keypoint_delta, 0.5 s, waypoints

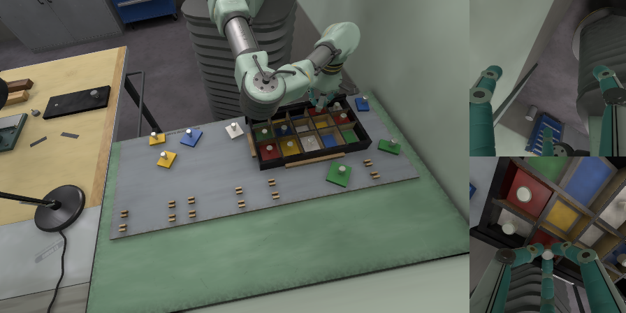R 236 598 558, 0 100 0, -98 0 -21, 14, tips 0 -15 146, 13 7 147, -13 7 146. L 278 326 1002, 2 91 40, -27 39 -88, 142, tips 0 82 147, 71 -41 147, -71 -41 147. Base. Camera 679, -9 85 52, 99 11 0

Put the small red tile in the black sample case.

R500511500487500496515500502t500512494i485489490m515492491 L500500500500500500500500500 B500500500
